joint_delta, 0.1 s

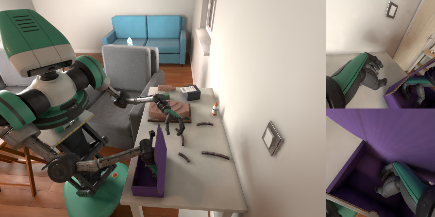R joints 57 3 -45 65 40 -91 21, 530 16 26, -50 -4 -87, 81 34 -48, 25, tips 15 27 124, 21 68 126, 4 66 125, -12 68 121, -28 70 109. L joints 18 26 1 107 57 -54 33, 577 187 151, 24 -77 -59, -97 -21 -12, 35, tips 15 -22 124, 21 -72 125, 4 -72 125, -13 -73 122, -28 -75 109. Torso joints 239. Base. Camera 823 -408 803, -36 71 -61, 90 44 -2

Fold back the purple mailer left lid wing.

R501496498483501502495510t500500500i501514502m499507503r500500500l500500500 L491499500507500509491501t500501500i500500500m500500500r500500500l500500500
